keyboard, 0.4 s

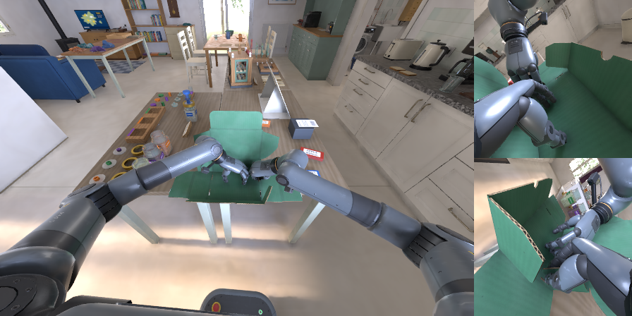R 97 570 442, 4 92 38, -98 -3 18, 0, tips 19 38 123, 24 53 125, 6 53 124, -13 53 121. L -11 582 434, 1 100 0, -100 1 3, 61, tips 16 -8 124, 27 -86 125, 6 -85 125, -16 -86 121. Base. Head 4 45. Camera 1421, 0 71 70, 100 0 0

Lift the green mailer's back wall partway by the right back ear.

R> thumb -2 -1 0 L> z15 thumb 0 0 -1 middle 0 -1 -1
